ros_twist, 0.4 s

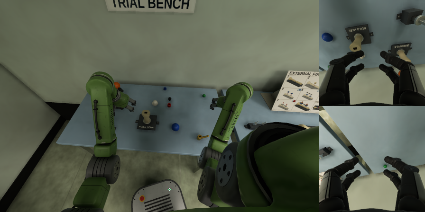R 433 -494 996, 32 -27 -91, 64 77 0, 60, tips 18 -38 147, 18 38 147, -18 38 147, -18 -38 147. L 542 47 1060, 32 -19 -93, 50 87 0, 38, tips 18 27 146, 18 -27 146, -18 -27 146, -18 27 146. Base. Head -15 52. Camera 109 -21 1574, 59 -16 -79, -26 -97 0

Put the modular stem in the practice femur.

right_twist: {linear: {x: -0.001, y: 0.002, z: 0.001}, angular: {x: 0.00, y: 0.00, z: 0.00}}
right_gripper: {position: 0.060}
right_thumb: {thumb_x: 0.000, thumb_y: 0.000, thumb_z: 0.000}
right_index: {index_x: 0.000, index_y: 0.000, index_z: 0.000}
right_middle: {middle_x: 0.000, middle_y: 0.000, middle_z: 0.000}
right_ring: {ring_x: 0.000, ring_y: 0.000, ring_z: 0.000}
left_twist: {linear: {x: 0.000, y: 0.002, z: 0.000}, angular: {x: 0.00, y: 0.00, z: 0.00}}
left_gripper: {position: 0.038}
left_thumb: {thumb_x: 0.000, thumb_y: 0.000, thumb_z: 0.000}
left_index: {index_x: 0.000, index_y: 0.000, index_z: 0.000}
left_middle: {middle_x: 0.000, middle_y: 0.000, middle_z: 0.000}
left_ring: {ring_x: 0.000, ring_y: 0.000, ring_z: 0.000}
cmd_vel: {linear: {x: 0.149, y: 0.150}, angular: {z: 0.349}}
head: {pan: 0.00, tilt: 0.00}
